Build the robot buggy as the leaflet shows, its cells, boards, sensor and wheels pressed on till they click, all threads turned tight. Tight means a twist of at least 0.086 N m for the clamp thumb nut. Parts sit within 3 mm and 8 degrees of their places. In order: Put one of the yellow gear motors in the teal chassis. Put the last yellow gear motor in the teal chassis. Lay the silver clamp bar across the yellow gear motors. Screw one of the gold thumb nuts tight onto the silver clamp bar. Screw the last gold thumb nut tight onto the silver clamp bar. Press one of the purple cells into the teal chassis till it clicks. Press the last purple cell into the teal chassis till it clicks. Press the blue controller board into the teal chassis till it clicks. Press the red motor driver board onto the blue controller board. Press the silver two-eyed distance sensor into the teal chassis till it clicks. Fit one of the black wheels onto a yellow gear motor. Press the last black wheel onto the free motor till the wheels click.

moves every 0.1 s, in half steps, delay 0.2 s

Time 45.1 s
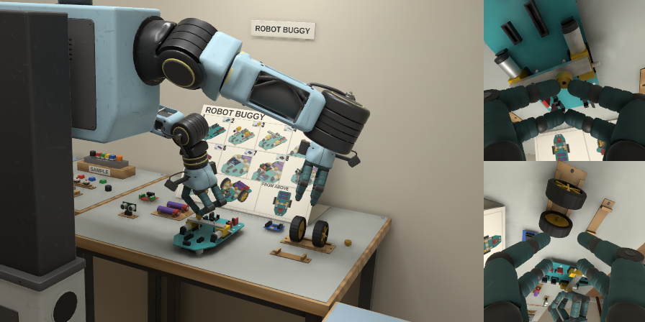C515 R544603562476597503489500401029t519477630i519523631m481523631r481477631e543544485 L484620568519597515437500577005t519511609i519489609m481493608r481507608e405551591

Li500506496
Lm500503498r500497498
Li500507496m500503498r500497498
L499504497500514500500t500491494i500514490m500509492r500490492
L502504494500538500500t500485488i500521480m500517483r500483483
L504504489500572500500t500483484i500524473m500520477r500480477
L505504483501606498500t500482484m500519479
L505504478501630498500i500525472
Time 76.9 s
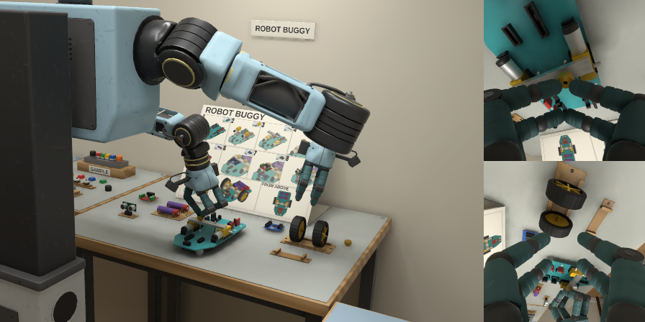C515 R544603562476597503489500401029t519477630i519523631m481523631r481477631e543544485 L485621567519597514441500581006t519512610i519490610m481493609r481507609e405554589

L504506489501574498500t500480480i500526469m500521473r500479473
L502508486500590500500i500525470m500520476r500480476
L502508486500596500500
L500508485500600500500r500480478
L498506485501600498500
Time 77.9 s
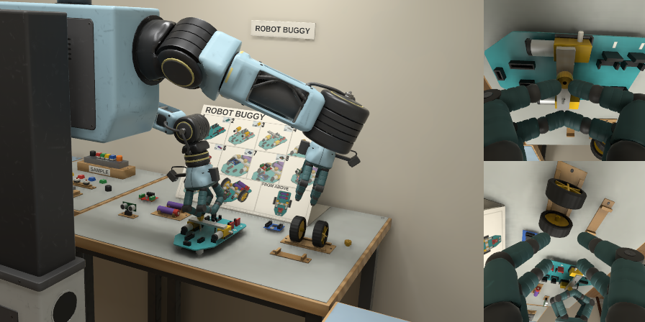C515 R544603562476597503489500401029t519477630i519523631m481523631r481477631e543544485 L485621562520597488551500586005t519511609i519489609m481496606r481505606e404548593

L488506492498602499500
L487506494498602499500
L485506493499602497500
L485506495499602497500
L484506497498602499500
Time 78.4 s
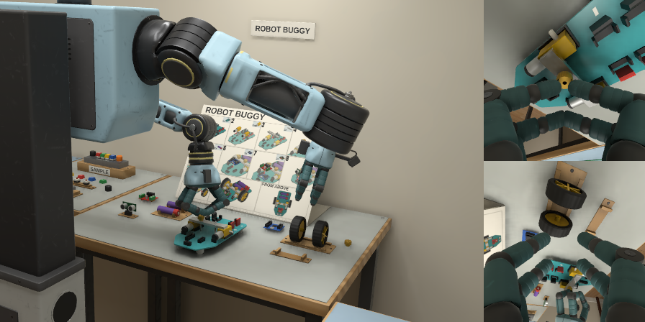C515 R544603562476597503489500401029t519477630i519523631m481523631r481477631e543544485 L482621560507597478595501532005t519511609i519489610m481496606r481505606e408546592

L484506499498602499500
L483506501498602499500
L484506504498602499500
L484506504497602501500
L486506506497602501500
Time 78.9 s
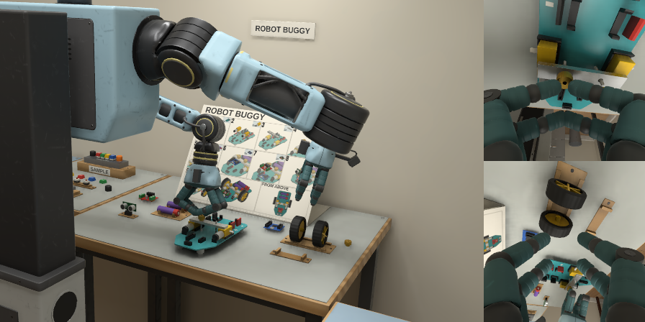C515 R544603562476597503489500401029t519477630i519523631m481523631r481477631e543544485 L479621560491597478592500461005t519511609i519489609m481496606r481505606e413544589

L487506509497602501500
L489506509497602501500
L491506510499602502500
L493506510499602502500
L495506511499602502500
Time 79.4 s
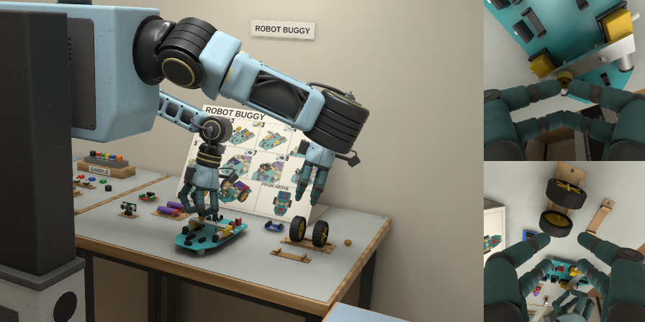C515 R544603562476597503489500401029t519477630i519523631m481523631r481477631e543544485 L476621562478597490544500410005t519511609i519489609m481496606r481505606e418542586

L495506509497592501500
L496506507497572501500
L498500499500498500500
hold
hold
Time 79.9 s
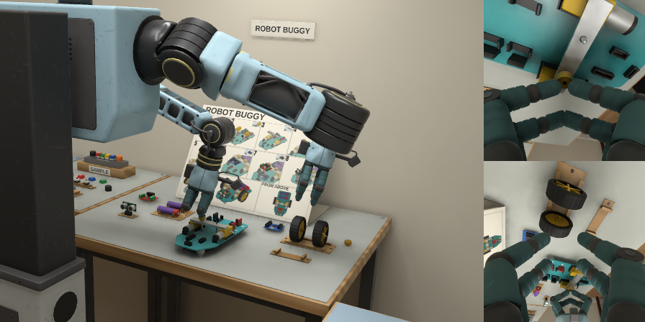C515 R544603562476597503489500401029t519477630i519523631m481523631r481477631e543544485 L476621565476597504484500401005t519511609i519489609m481496606r481505606e421539584

hold
hold
L497502501500512500500
L497504503500526500500
L496506505500536500500
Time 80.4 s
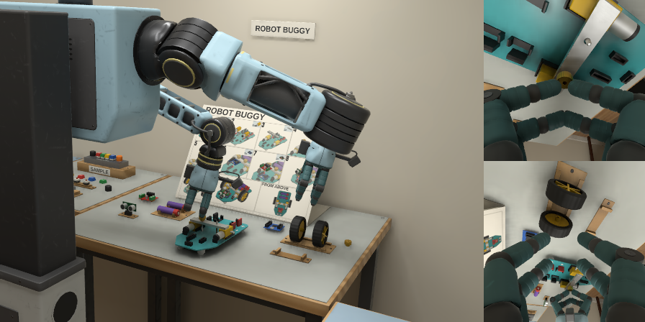C515 R544603562476597503489500401029t519477630i519523631m481523631r481477631e543544485 L476621564476597501497501400005t519511609i519489609m481496606r481505606e421539584

L498506506500538500500
L497508503500530500500
hold
hold
hold
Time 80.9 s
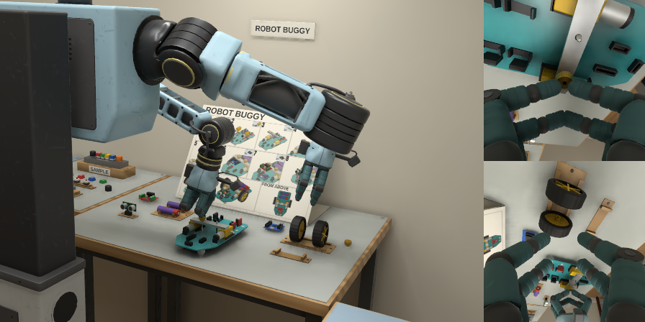C515 R544603562476597503489500401029t519477630i519523631m481523631r481477631e543544485 L476621565477597506477501403005t519511609i519489609m481496606r481505606e421538584

hold
L497506501499512502500
L497506503499526502500
L498506506501544503500
L500506506501554503500
L500506506501554503500
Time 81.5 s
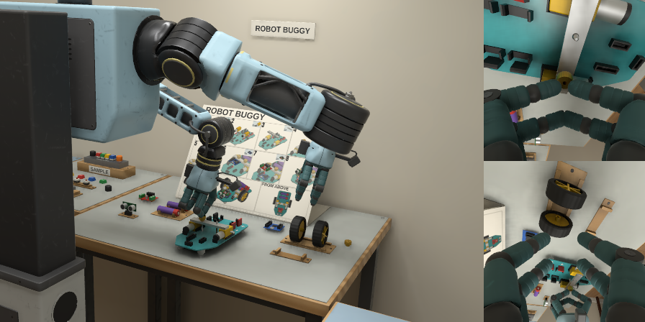C515 R544603562476597503489500401029t519477630i519523631m481523631r481477631e543544485 L477621566478597508469501405005t519511609i519489609m481496606r481505606e421538585

L498506506499546502500
L497506503499532502500
hold
hold
hold
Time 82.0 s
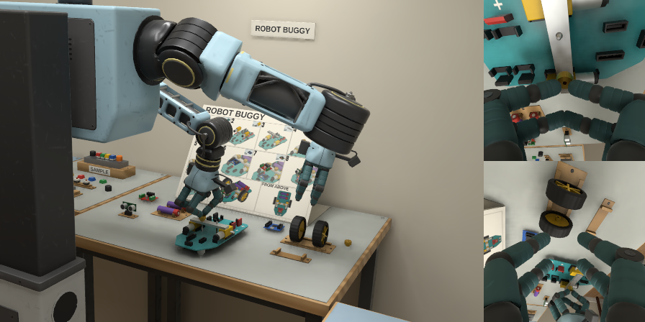C515 R544603562476597503489500401029t519477630i519523631m481523631r481477631e543544485 L477621567481597514441501419005t519511609i519489609m481496606r481505606e422536585

hold
Rt500498501i500503501m500502501r500498501
Rt500488503i500513503m500512503r500487503 L496506499
Rt500472504i500528504m500528504r500472504
Rt500466501i500537501m500537501r500463501
Rt500469497i500533497m500533497r500467497
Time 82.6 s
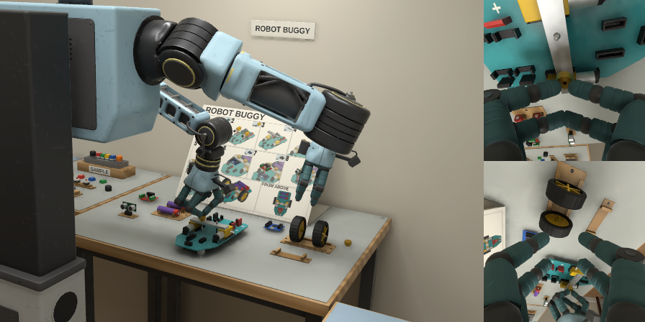C515 R544603562476597503489500401035t519474632i519526632m481526632r481474632e543544485 L477621568482597515438501422005t519511609i519489609m481496606r481505606e422536585

Ri500521496m500521496r500479496
Lm500519477r500481478
Lm500518477r500482478
Rt500499500 Lt500481481i500526469
R504502501501498498500t500512500i500488500m500489500r500511500 L494506498500498500500t500489492i500516487m500509490r500491490
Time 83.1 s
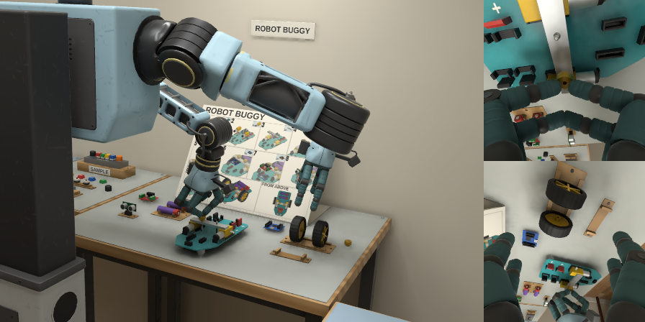C515 R544603562476597503489500401111t519435631i519564632m481565632r481435632e543544485 L477621568482597515438501422005t519511609i519489609m481496606r481505606e422536585

R514510502499492496500i500488500 L494506498500492500500t500499500i500499500m500496500r500503500
R526518504499486489500t500511500i500489500m500489500r500511500 L495506496500490500500t500502500i500498500m500494500r500506500
R536526507498480485500t500511499i500490499m500490499r500510499 Lt500505500i500495500m500492500r500508500
R540530506500476481500t500512497i500489500m500490500r500510500 L496504499t500507500i500494500m500489501r500511501
R542530507501474482500t500512493i500489495m500489497r500511497 L496500499t500507500i500493501m500491502r500509502
